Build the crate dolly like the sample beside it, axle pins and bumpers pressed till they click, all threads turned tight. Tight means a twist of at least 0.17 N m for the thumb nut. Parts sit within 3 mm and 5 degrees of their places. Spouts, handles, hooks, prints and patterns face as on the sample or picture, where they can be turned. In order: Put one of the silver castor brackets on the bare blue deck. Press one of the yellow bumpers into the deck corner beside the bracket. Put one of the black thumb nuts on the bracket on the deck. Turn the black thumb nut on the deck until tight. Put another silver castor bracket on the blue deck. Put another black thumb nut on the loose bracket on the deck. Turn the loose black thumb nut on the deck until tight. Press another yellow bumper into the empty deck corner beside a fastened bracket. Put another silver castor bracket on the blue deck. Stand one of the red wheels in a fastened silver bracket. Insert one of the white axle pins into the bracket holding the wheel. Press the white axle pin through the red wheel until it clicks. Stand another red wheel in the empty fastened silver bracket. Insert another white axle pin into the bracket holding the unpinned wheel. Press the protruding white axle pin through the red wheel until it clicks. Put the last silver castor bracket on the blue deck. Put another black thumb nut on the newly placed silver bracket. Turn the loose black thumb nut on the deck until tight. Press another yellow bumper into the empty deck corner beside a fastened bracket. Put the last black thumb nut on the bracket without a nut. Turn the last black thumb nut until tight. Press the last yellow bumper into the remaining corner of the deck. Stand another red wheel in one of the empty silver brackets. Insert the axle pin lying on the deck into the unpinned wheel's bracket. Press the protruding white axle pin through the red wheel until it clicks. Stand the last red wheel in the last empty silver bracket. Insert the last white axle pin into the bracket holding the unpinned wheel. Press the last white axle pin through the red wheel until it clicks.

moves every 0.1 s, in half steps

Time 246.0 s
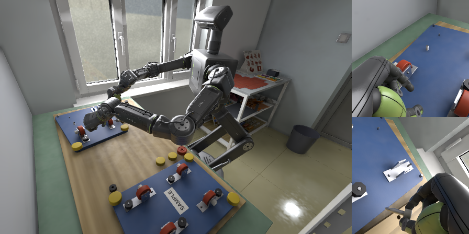C531 R419616463498600506407496537004t515534624i516561625m507545563r490543556l478542551e466576525 L414619413494587549599500513014t515474624i515433626m506457574r491460566l479461559e513584366

R519502489471522499500
R519502489469520500500
R522504489469520500500
R522504489469520500500
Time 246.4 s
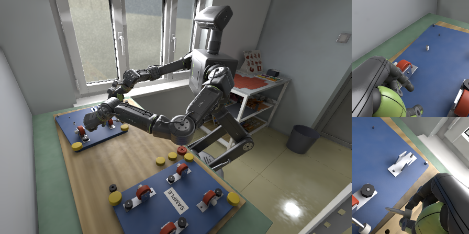C531 R423617459498599483414507550004t515534624i516561625m507545563r490543556l478542551e468582527 L414619413494587549599500513014t515474624i515433626m506457574r491460566l479461559e513584366

R520502490471520502500
R520502487471522502500e507516515
R520504487469522500500e503508517
R522504489471520499500e507516515
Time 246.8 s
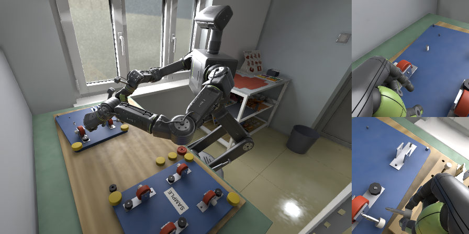C531 R427618455493592462423519561004t515534624i516561625m507545563r490543556l478542551e469587530 L414619413494587549599500513014t515474624i515433626m506457574r491460566l479461559e513583366

R522506489471520499500e513528511
R520506487469520500500e517532508
R517512485472518501500
R512518485479514501500
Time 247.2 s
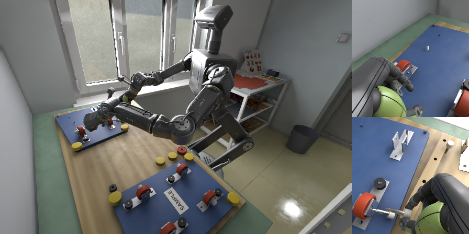C531 R431620452487584446431531565004t515534624i516561625m507545563r490543556l478542551e473593532 L414619413494587549599500513014t515474624i515433626m506457574r491460566l479461559e513583366

R507520489484510500500
R504520491488508500500
R499520494
R497516495498502501500
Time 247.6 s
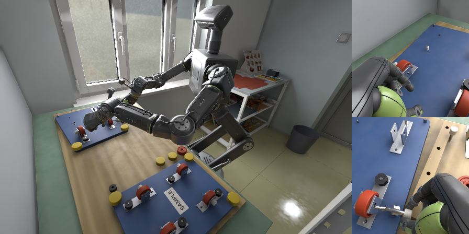C531 R431625449484579440435537566004t515534624i516561625m507545563r490543556l478542551e476598532 L414619413494587549599500513014t515474624i515433626m506457574r491460566l479461559e513583366

R498508497
Rt502512497i501489497
hold
hold
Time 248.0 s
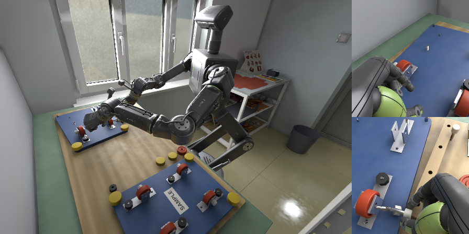C531 R430625448483578440435537566004t516535624i515562625m507545563r490543556l478542551e476598531 L414619413494587549599500513014t515474624i515433626m506457574r491460566l479461559e513583366

R499496498501502497500 L501508502500498500500
R496494493504504495500 L501522502
R494492490504506495500 L504536502
R491492489504506495500 L504544502
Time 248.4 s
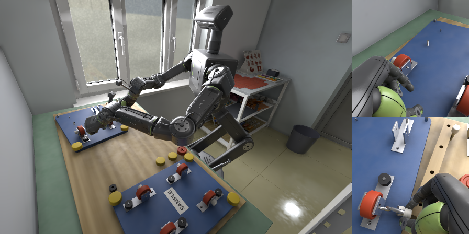C531 R429625447484580442438537569004t516535624i515562625m507545563r490543556l478542551e475597528 L414624413494587549599499514014t515474624i515433626m506457574r491460566l479461559e514585367

R492494491 L501542502
R493496493 L501534502
R494498494 L502524503
R494498494 L502518503
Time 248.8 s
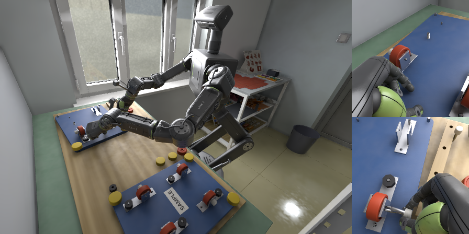C531 R427625445484581444439537570004t516535624i515562625m507545563r490543556l478542551e475595524 L414631413493587550599500514014t516474624i515434625m506457574r491460566l479461559e514588369

R493498493 L504520502i500499500
R490498492 L504524502
R489498490 Lt499500501i500499500
R489498490 L503524505t498500501
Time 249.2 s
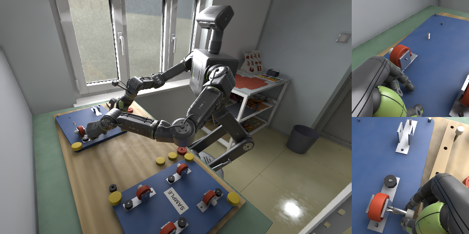C531 R427624444484581444440537571004t513535624i515562626m507545563r490543556l478542551e474594523 L414631413492586550599501514014t517473624i516433625m506456574r491460566l479461559e514589369

hold
R491498494498500501500 Lt497501501i499499500
hold
Rt504510497i502488496 Lt496501500
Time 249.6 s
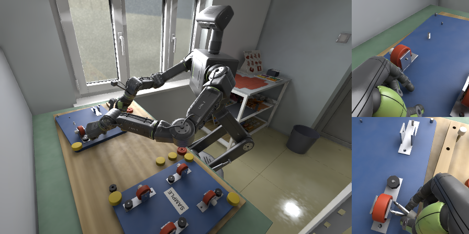C531 R426624443484581444440537571002t515536624i516560625m507545563r490543556l478542551e474594522 L414631412493586550599500514014t517474625i515433625m506456574r491460566l479461559e514589369

Rt502509497i501490497
R501498502t502510497i502489497 Lt495500500i499498500
R506498506t501510497
R512500512501500502500i502488496 Lt494500500
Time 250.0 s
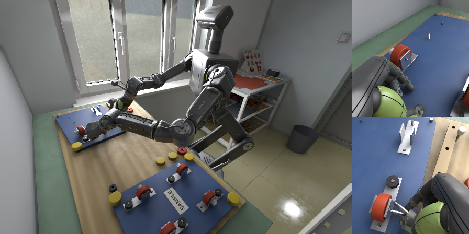C531 R427624444484581444439537570002t516536624i516560625m507545563r490543556l478542551e474594522 L414631413493586550599500514014t517474625i515433625m506456574r491460566l479461559e514589369

R515500517503500505500 Lt494500500
R515500517507498507500
R513500513510498513500e496498509 Lt493499500i499497501
R512500512513496518500
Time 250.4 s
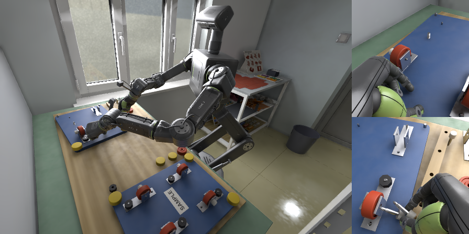C531 R430624447478583448436528572002t516536624i516560625m507545563r490543556l478542551e475595525 L414631413493586550599500514014t516474625i515433625m506456574r491460566l479461559e514589369

R507498507517496520500t500507498i501493498
R504498502518496522500t500504499i501496499m500500501r500499501l500500501 Lt493500500
R503500501517496520500m500499502r500499502l501500502
R501502502515498517500m500499503r500499503l501499502 Lt492500500
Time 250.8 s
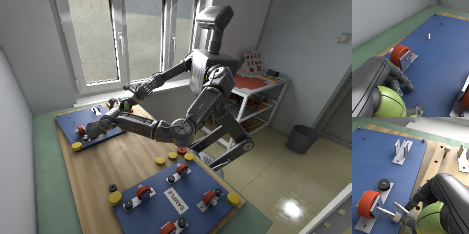C531 R430624448466584458431508572002t516535624i516560625m507544564r490542557l478541552e474594524 L414631413493586550599500514014t516474625i515433625m506456574r491460566l479461559e514589369

R501500502511498514500l501499502 Lt492500499
R500500500509498511500 Li500497501
Lt492500499
Lt491499499
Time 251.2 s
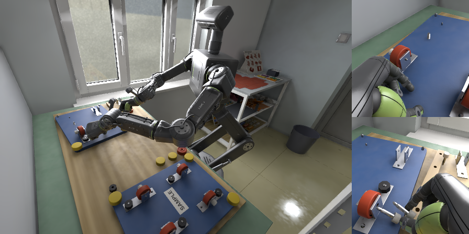C531 R430624448461584462430500572002t516535624i516560625m507544566r490542559l479540553e474594523 L413631413492586550599500514015t515474624i515432626m506457574r491460566l479461559e514589369

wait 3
Lt492498500i500498500
R497502502
hold
L504526502i499499499
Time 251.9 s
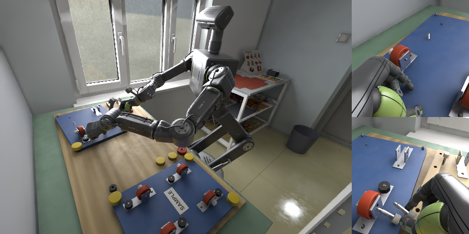C531 R430625448461584462430500572002t516535624i516560625m507544566r490542559l479540553e474594523 L414631413493586550599500514015t515474624i515431626m506456574r491460566l479461559e514589369

R498500501 Li499500499
Li499501499
Lt491499499i500502500
R497498499504496502500
R498498497509494504500
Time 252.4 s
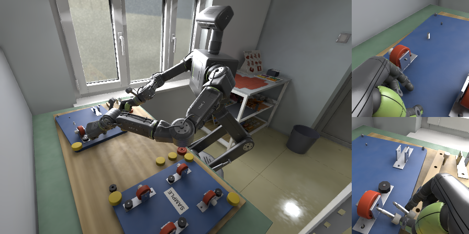C531 R430625448461584463429499571002t516535624i516560625m507544566r490542559l479540553e474594523 L414631413493586550599500514015t515474624i515432625m506457574r491460566l479461559e514589369

R497498495514490503500
R497498495517488504500
R497500495519486505500e490480492
R496500493520486506500
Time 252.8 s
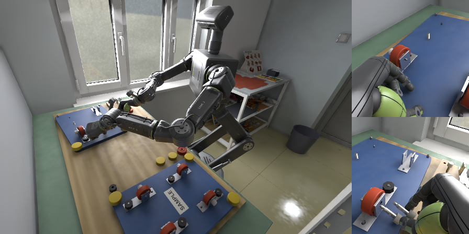C531 R430625447461587470424488564002t516535624i516560625m507544566r490542559l479540553e473591521 L414631413493586550599500514015t515474624i515432625m506457574r491460566l479461559e514589369

R496498493520486506500
R498498492519486505500
R497498495519486505500 Lt490498500
R497500495518486506500
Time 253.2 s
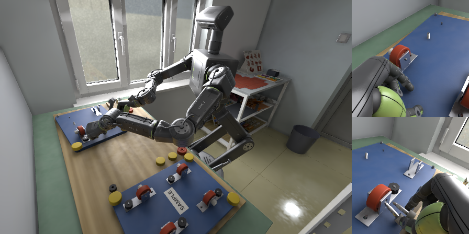C531 R429625445460589479419476553002t516535624i516560625m507544566r490542559l479540553e472588518 L414631413493586550599500514015t515474624i515432625m506457574r491460566l479461559e514589369

R496500493515488505500
R495498491512492504500
R493500493508496502500
R491500494503498501500 Lt490499498
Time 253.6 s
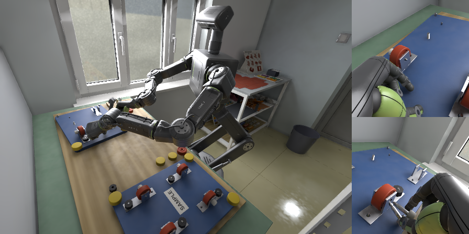C531 R428625444458590486416468545002t516535624i516560625m507544566r490542559l479540553e471586516 L414631413493586550599500514014t515473625i515432625m506457574r491460566l479461559e514589369

R491500494
R490500495
R490500492
R490498492
